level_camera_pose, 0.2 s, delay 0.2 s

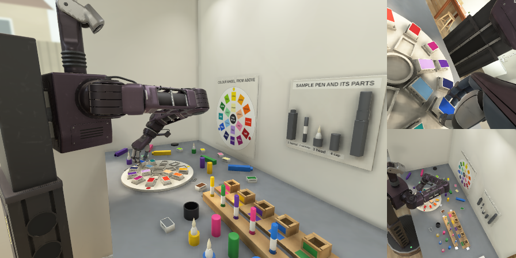R -241 307 834, -15 99 9, -59 -1 -81, 19, tips 12 21 104, 20 53 106, 5 54 105, -8 35 47, -18 35 43. Base. Camera 349, 0 19 98, 100 1 0
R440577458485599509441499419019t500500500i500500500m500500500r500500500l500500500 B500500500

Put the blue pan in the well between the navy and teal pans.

R440579458486599509441499419005t502516496i499491497m500494498
